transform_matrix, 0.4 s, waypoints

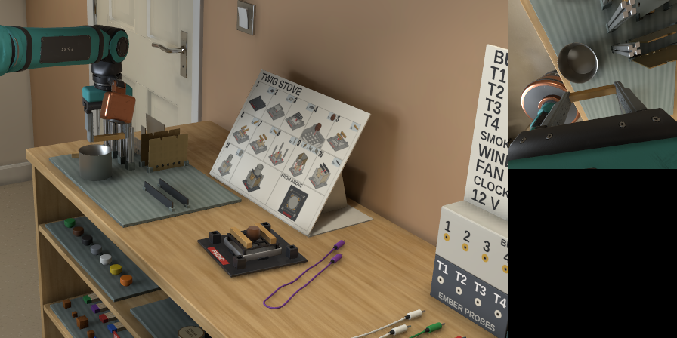R 621 129 130, 0 1 -100, 91 -42 -1, 79. Base. Camera -669 -1295 795, 74 56 -36, 62 -79 4
matrix: 0.422 0.906 -0.002 0.621 0.906 -0.422 0.009 0.129 0.007 -0.006 -1.000 0.130; gripper: 0.079
base: 0.000 0.000 0.000

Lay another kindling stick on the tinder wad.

matrix: 0.424 0.906 -0.001 0.606 0.906 -0.424 0.001 -0.033 0.000 -0.001 -1.000 0.134; gripper: 0.068
